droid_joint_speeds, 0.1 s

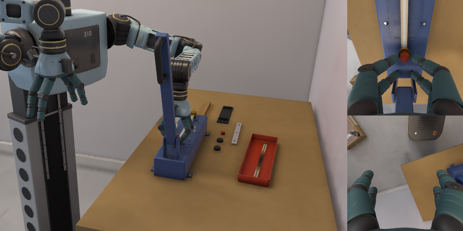R joints -3 119 24 132 -55 84 137, 329 -262 304, 0 0 -100, 0 100 0, 112, tips 19 -66 131, 19 66 131, -19 66 131, -19 -66 131. L joints 70 38 -79 109 -106 90 88, 436 99 111, 3 -6 -100, 94 33 0, 21, tips 19 19 131, 19 -19 131, -19 -20 131, -19 20 131. Torso joints 707. Base. Camera 1034 -813 640, -51 77 -38, 82 57 3

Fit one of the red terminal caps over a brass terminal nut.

[0.00, 0.00, 0.00, 0.00, 0.00, 0.00, 0.00, 0.00, 0.000, 0.000, 0.000, 0.000, 0.000, 0.000, 0.000, 0.000, 0.000, 0.000, 0.000, 0.000, 0.05, 0.01, 0.07, 0.03, 0.10, 0.05, 0.00, 0.82, 0.000, 0.000, 0.000, 0.000, 0.000, 0.000, 0.000, 0.000, 0.000, 0.000, 0.000, 0.000, 0.000, 0.000, 0.000, 0.00]
